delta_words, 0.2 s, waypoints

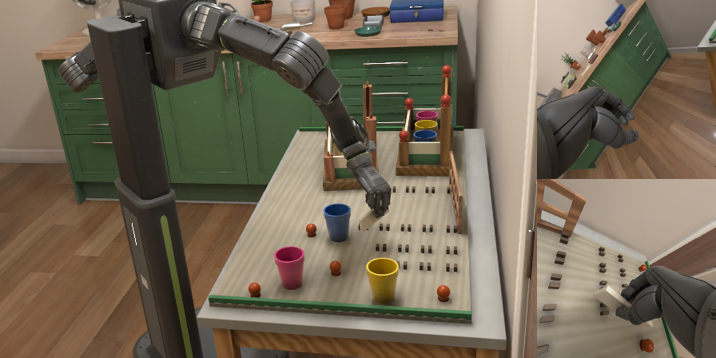R 189 799 1454, -7 100 -4, 62 1 -79, 4, tips 12 29 105, 18 44 104, 4 46 106, -8 34 55, -18 33 50. L -404 661 2310, -2 100 2, -53 1 -85, 16, tips 12 -25 105, 20 -53 106, 5 -54 105, -8 -34 56, -18 -33 50. Base. Camera 910, -4 43 90, 99 10 0

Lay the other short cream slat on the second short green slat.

R left 2 up 27 away 50 tipaway 2 ccw 11 tipright 1 close 4t502515495i499489495m500497499r500500500l500500500 L right 0 close 1t500500500i500500500m499500500r500500500l500500500 B500500500
